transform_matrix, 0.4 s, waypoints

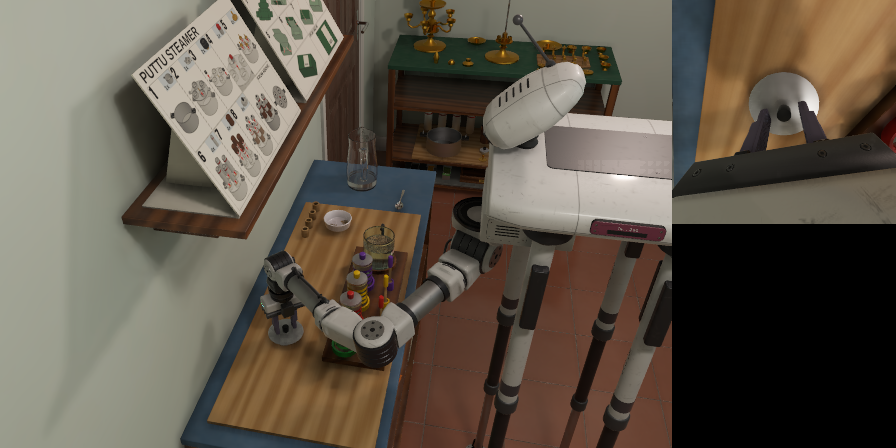R 730 76 822, 0 0 -100, -78 -62 0, 40. Base. Camera 293 1251 2113, 19 -78 -60, -98 -22 -2
matrix: 0.623 -0.782 -0.003 0.730 -0.782 -0.623 0.002 0.076 -0.003 0.001 -1.000 0.822; gripper: 0.040
base: 0.000 0.000 0.000

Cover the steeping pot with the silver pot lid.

matrix: 0.623 -0.782 -0.002 0.730 -0.782 -0.623 0.002 0.076 -0.003 0.000 -1.000 0.812
